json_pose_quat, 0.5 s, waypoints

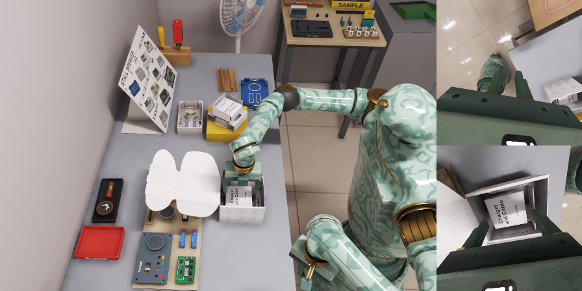R 557 -6 115, 1 0 -100, -100 0 -1, 93. L 396 321 210, -1 0 -100, 77 -64 0, 26. Base. Camera 619 699 1126, 1 -66 -75, -100 -3 1
{"right": {"position": [0.557, -0.006, 0.115], "rotation": [0.003, -0.708, 0.707, -0.002], "gripper": 0.093}, "left": {"position": [0.396, 0.321, 0.210], "rotation": [0.000, 0.906, 0.423, -0.003], "gripper": 0.026}, "base": [0.000, 0.000, 0.000]}

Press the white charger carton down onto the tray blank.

{"right": {"position": [0.549, -0.006, 0.110], "rotation": [0.004, -0.710, 0.704, 0.000], "gripper": 0.110}, "left": {"rotation": [-0.002, 0.906, 0.423, -0.003]}}
